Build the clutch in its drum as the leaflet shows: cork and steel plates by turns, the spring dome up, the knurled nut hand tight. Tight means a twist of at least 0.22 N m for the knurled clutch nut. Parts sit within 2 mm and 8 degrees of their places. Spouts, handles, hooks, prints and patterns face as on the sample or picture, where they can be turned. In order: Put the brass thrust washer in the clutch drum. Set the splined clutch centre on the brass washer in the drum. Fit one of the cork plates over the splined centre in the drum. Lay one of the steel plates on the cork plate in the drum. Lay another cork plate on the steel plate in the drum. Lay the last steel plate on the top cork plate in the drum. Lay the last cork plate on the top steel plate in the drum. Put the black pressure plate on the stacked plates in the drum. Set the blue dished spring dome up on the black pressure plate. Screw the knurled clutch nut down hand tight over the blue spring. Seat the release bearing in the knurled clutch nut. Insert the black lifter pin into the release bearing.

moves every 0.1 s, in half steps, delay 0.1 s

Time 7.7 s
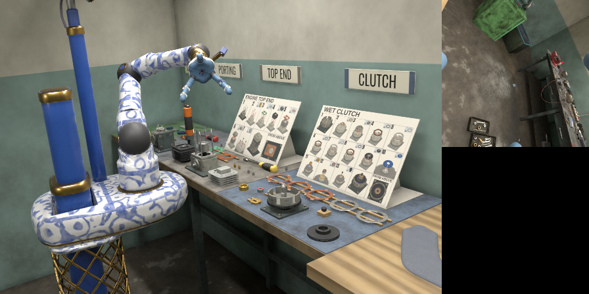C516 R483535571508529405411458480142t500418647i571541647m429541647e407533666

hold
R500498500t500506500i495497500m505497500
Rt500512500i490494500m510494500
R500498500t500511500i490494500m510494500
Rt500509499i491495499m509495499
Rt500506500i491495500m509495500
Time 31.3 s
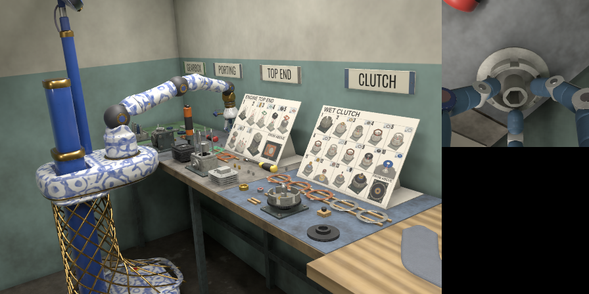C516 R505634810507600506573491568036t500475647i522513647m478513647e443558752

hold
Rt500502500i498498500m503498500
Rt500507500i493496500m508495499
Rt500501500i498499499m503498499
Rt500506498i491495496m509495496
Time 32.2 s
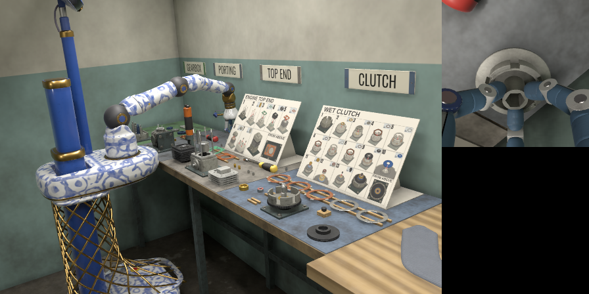C516 R505634810507600505573491568021t500481645i516509645m484509645e443558752

Rt500510496i488493494m513493494
Rt500511496
Ri487492493m514492493
hold
R500494500
R497486497500496500500t500512494i486491492m515491492
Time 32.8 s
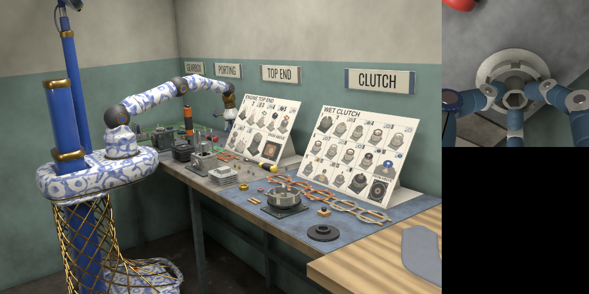C516 R505634810507600505573491568021t500481646i516509645m484509646e443558752

R489468489500488500500
R481450476500482500500t500513494i485491492
R469444457500476500500t500514493i483490490m517490490
R461446440500472500500i483489490m518490490
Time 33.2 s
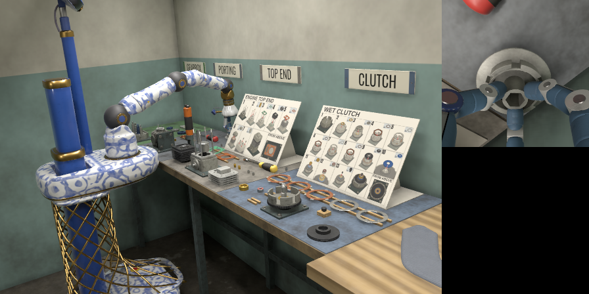C516 R502627807506600506566491575020t500481646i516509645m485509645e440544746

R456454429501470502500
R456460423499470502500
R459466418499468502500
R462472415499468502500
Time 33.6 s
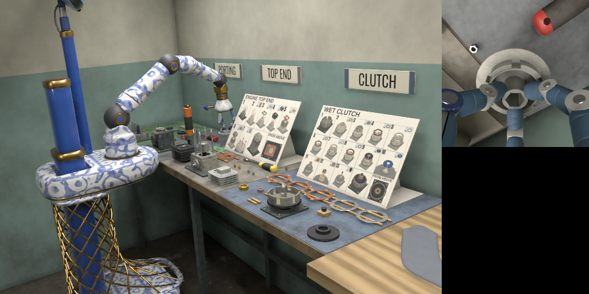C516 R492617789505600508544491589020t500481646i516509645m485509645e434524732

R468474413501470502500
R474476412499470502500
R477480409499470502500
R481482410499470502500
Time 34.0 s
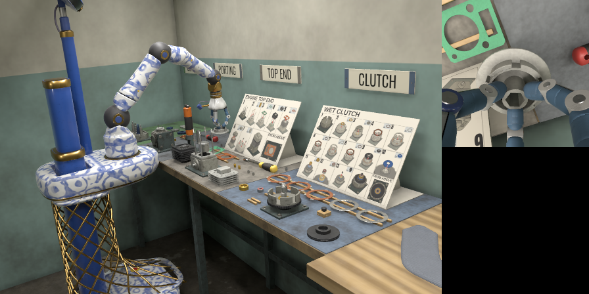C516 R486613773504600509526491596020t500481646i516509645m485509645e428513718

R488484418499474502500
R492488434499478502500
R497494459501486502500
R498496478500492500500
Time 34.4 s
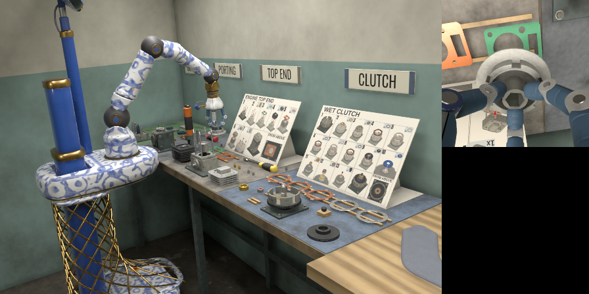C516 R483610757501600509508491599020t500481646i516509645m485509645e424509710

R500498492498498501500
hold
hold
hold
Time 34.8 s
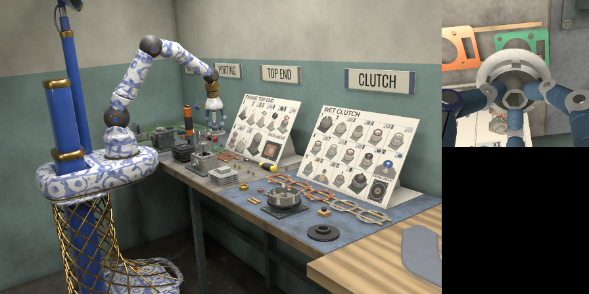C516 R483610755501600509506491599020t500481646i516509645m485509645e424509709

hold
B500497500
B500492500
R501498498 B500486500
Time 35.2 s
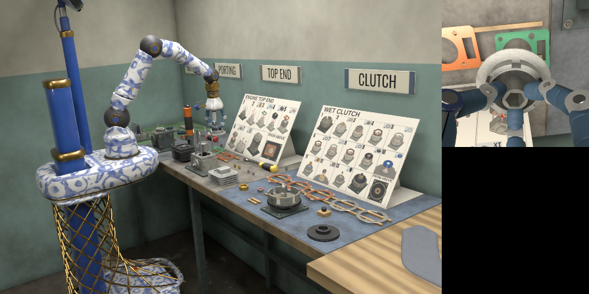C516 R484610753501600508506492599020t500481646i516509645m485509645e424509708

B500480500
B500474500
B500468500
B501464500
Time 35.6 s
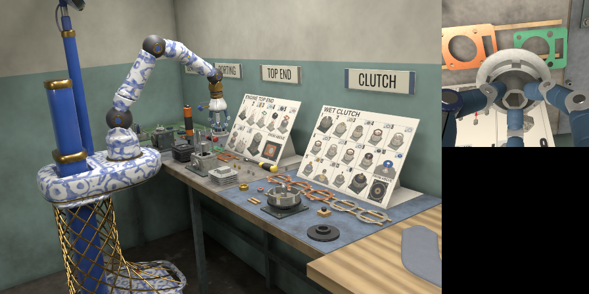C516 R490610744501600508506492599020t500481646i516509645m485509645e430509699

B501459501
B500455501
B500451500
B501448500
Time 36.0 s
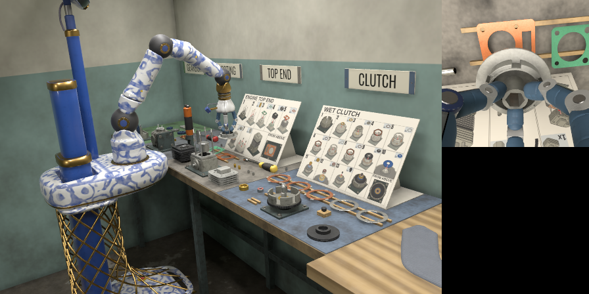C516 R499610728501600508506492599020t500481646i516509645m485509645e440509683

B501444500
B500442500
Ri484488490m518491490 B500440500
B501439501
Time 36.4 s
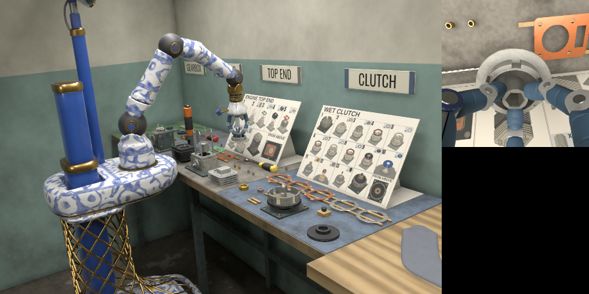C516 R512610707501600508506492599020t500481646i516509645m485509645e453509661

B501438501
B500437500
B500438500
B501439500
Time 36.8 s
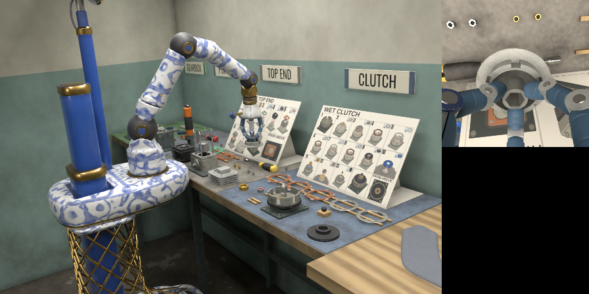C516 R526610684501600509506491599020t500481646i516509645m485509645e467509638

B501441500
B500443500
B500446501
B501448501
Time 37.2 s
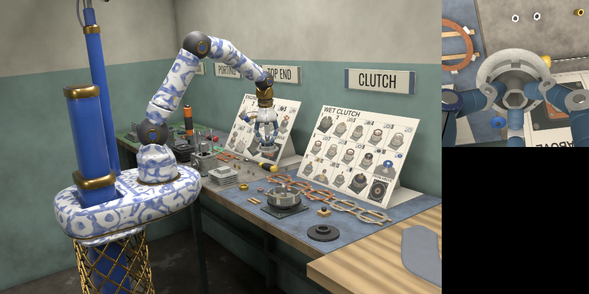C516 R539610663501600509506491599020t500481646i516509645m485509645e480509617

B501452500
B500457500
B500461500
B500466500
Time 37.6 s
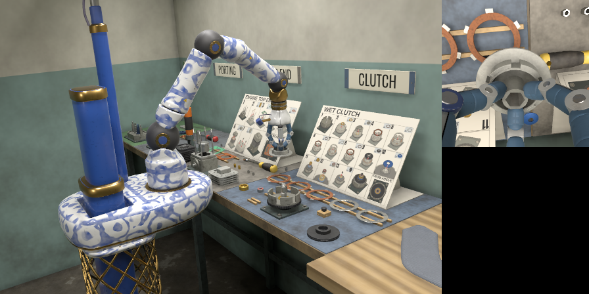C516 R550610645501600509506491599020t500481646i516509645m485509645e490509600

B501471500
B500477500
B500482500
B500488500
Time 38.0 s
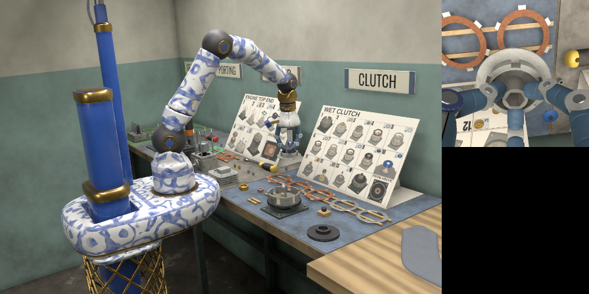C516 R555610637501600509506491599020t500481646i516509645m485509645e495509591

B500494500
hold
hold
Rt500515493i483489490m517490491
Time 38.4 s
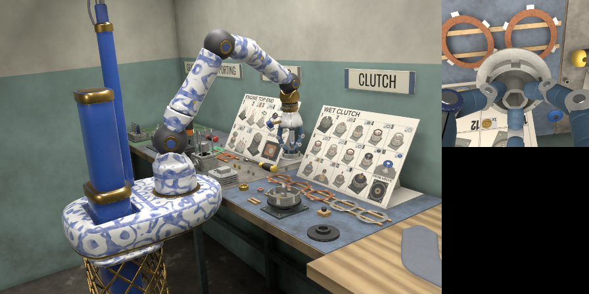C516 R556610636501600508506491599020t500481646i516509645m485509645e496509590

hold
hold
R498490494
R496482485500502500500
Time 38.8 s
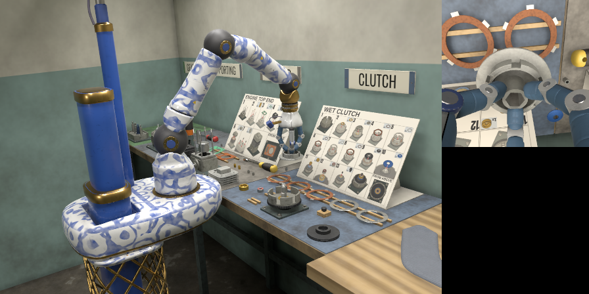C516 R556609635501600508506492599020t500481646i516509645m485509646e496509590

R490484463500508500500
R483490440500512500500
R480494420498514501500
R477496409498516501500
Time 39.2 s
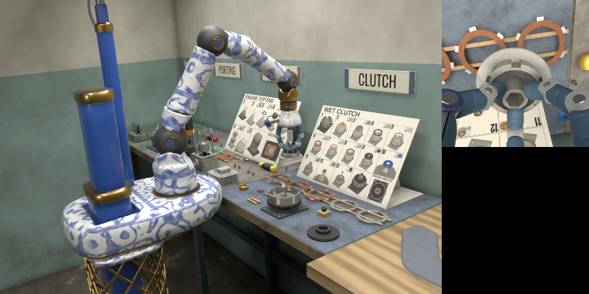C516 R552607621502600508515492599020t500481646i516509645m485509646e489505585

R473498404498516501500
R473498402498516501500
R473498404498518501500
R475498403498518501500
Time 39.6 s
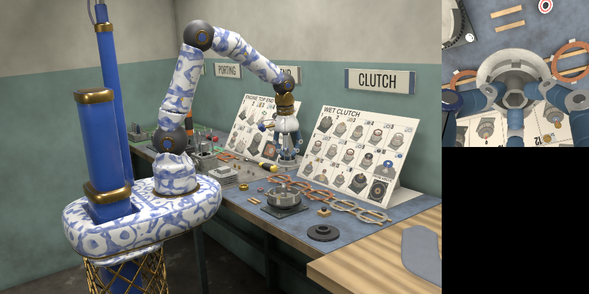C516 R547607600503600507528492596020t500481646i516509645m485509646e479500580

R475498403499516502500
R473500404499516502500
R474500406498516501500
R476502413498516501500
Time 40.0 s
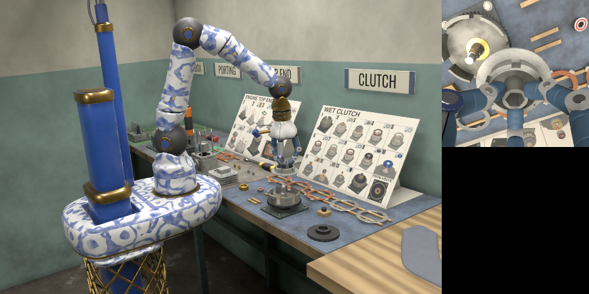C516 R542607581504600506537493592020t500481646i516509645m485509646e473499577

R484508434498512501500
R490514455496508501500
R494512477
R498508492
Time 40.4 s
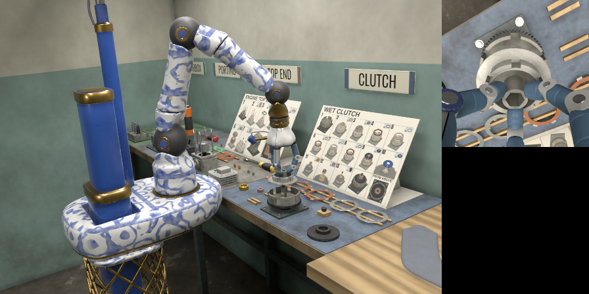C516 R539610571504600505544494590020t500481646i516509645m485509646e472498575

R500504500
hold
hold
hold
R501500502
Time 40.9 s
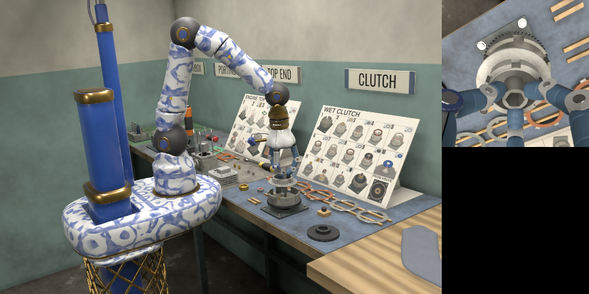C516 R539610571503600505544494590020t500481646i516509645m485509646e473499575

R502500506499500498500
R503502510
hold
R502502501
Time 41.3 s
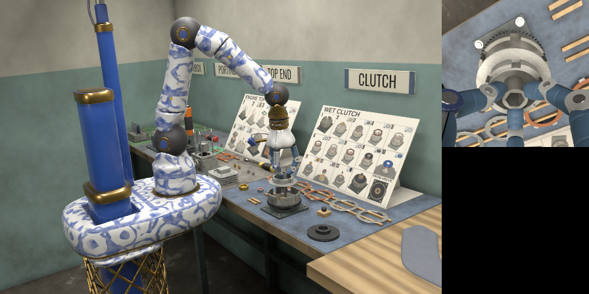C516 R540611572504600504543494590020t500481646i516509645m485509646e473499576

R500506500
R500508500
R500510500
R500510500
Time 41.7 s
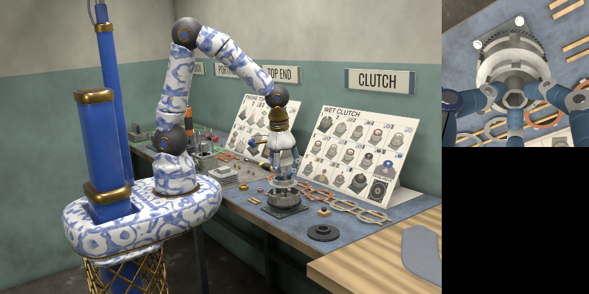C516 R540613572504600504544494590020t500481646i516509645m485509646e474499575

R500510500
R500510500
R498510501
R498510501
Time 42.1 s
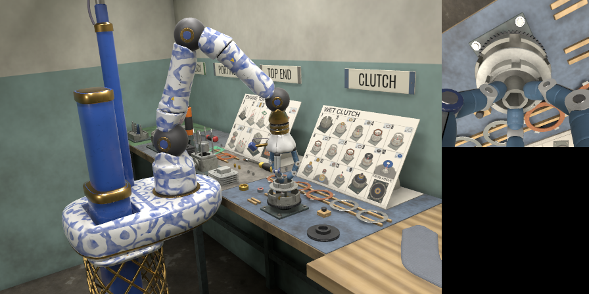C516 R540615572504600504544494590020t500481646i516509645m485509646e476499575

R500510500
R500510500
R500510500
R500510500
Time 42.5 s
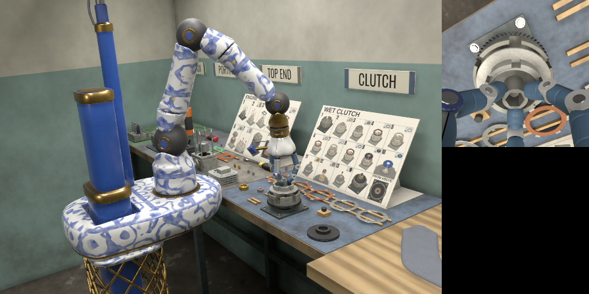C516 R540618572504600504544494590020t500481646i516509645m485509646e477500574

R500510500
R500510500501500498500
R500510500
R499510498500500500500
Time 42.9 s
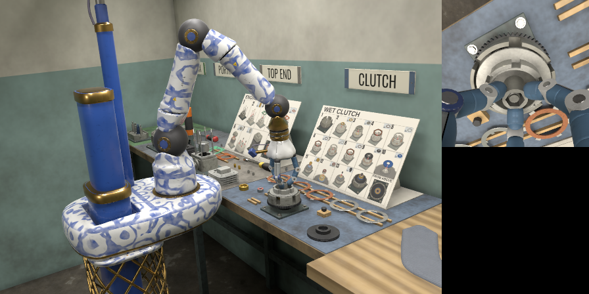C516 R540620572505600505543493590020t500481646i516509645m485509646e479501574

R500512500
R500512500
R498510501
R498508501
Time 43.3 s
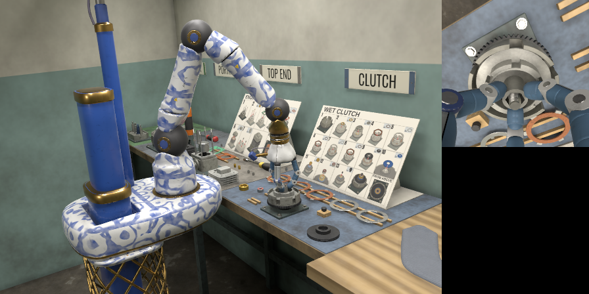C516 R540623572505600505543494590020t500481646i516509645m485509646e481501573

R500510500
R500510500
R500510500
hold
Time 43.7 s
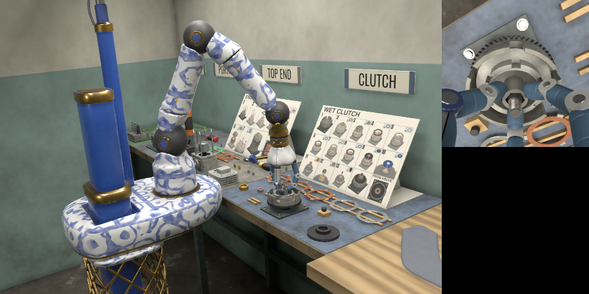C516 R540624572505600505543494590020t500481646i516509645m485509646e482502573

R500498500
hold
hold
hold
Ri483490490m518490489
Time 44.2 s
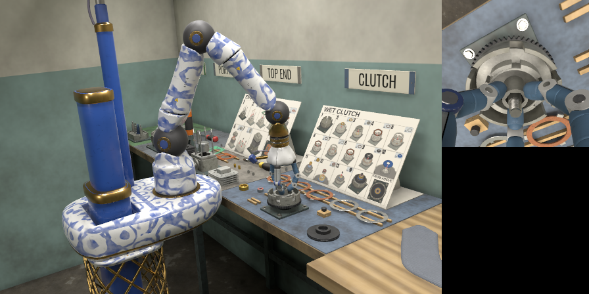C516 R540624572505600505543494590022t500480646i516510645m484509646e482502573

hold
R500500500t500510495i489493494m512494493
Rt500502499i497498499m503498499
Rt500499500i501500500m499500500
Rt500499500i501500500m499501500
Rt500498500i502501500m499501500
Rm499501500
Rt500498500
Rt500499500
R500498500i501500500m498501500
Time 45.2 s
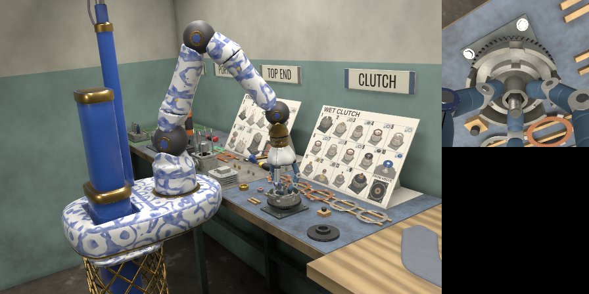C516 R540624572505600505543494590027t500477646i518511646m482510646e482502573

R500492500t500499500i502501500m497501500
R500478500i502501501
R500458500m498501500
R501448504t500496500i504503501m496503500
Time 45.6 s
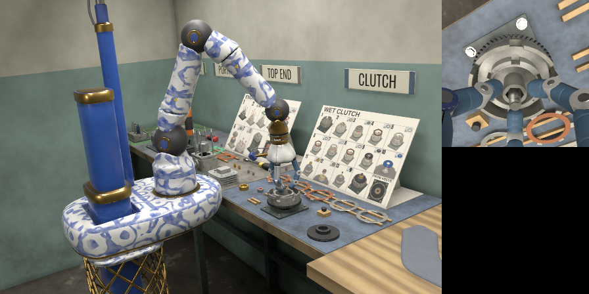C516 R540618572505600505543494590031t500476646i520512646m479511646e478500574

R501452512500498500500t500490500i509505500m491505500
R503464526500494500500t500485500i513508500m487508500
R505480546499490502500t500483500i516509500m485509500
R505494563499488502500t500482500i516509500m484510500
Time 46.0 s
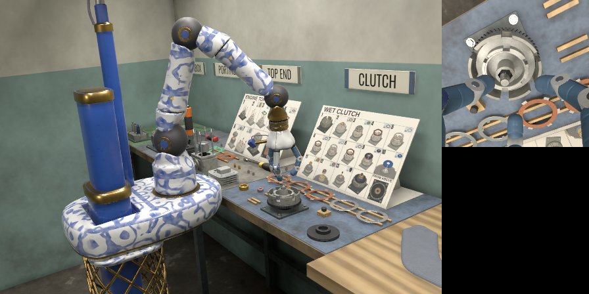C516 R540611580504600504539495592064t500459646i534520647m466520646e474499577

R508500573498486501500t500484500i514508500m486508500
R507500577498486501500t500490500
R507500577499486502500
R507500577501484502500
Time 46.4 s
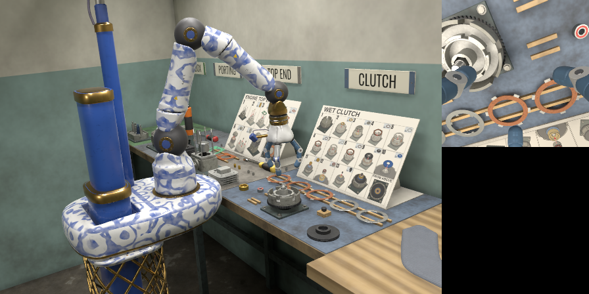C516 R541612594503600503530497595089t500447646i545526647m455526646e476499580

R509500576500484500500
R507500577498484501500
R507500579498486501500
R507506579500486500500
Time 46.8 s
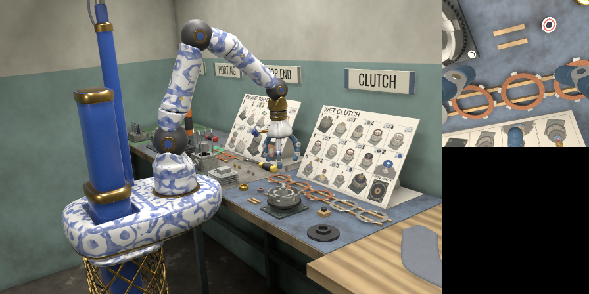C516 R543612611502600502519498598089t500447646i545526647m454526646e481501584

R507518577500484500500
R507536577499484502500
R507558577499484502500
R506574573500486500500
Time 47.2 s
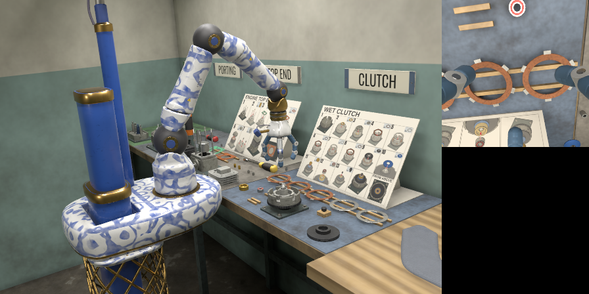C516 R544621630500600500506500600090t500447646i546526647m454526646e492507591

R505576563500488500500
R504564551500490500500
R502540531
R501520512501498498500
